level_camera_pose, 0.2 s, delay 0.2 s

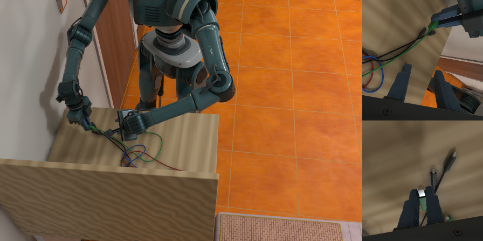R -410 1269 1030, 14 99 -4, 26 0 97, 12. L -262 1188 960, -44 72 53, -14 -64 76, 36. Base. Camera 2162, -2 77 64, 100 2 0
R398817507514599496526500597012 L435797490456572553486436576036 B500500500

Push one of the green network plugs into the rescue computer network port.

R401817505514599494525502597000 L438797490455572552485436575036
